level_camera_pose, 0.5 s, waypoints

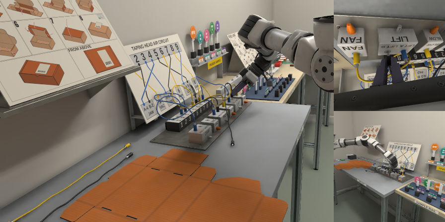R 269 378 1374, -69 71 12, -16 0 -99, 10. Base. Camera 458, -3 30 95, 100 9 0
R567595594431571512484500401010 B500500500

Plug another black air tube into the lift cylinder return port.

R567601594431572512484500401000
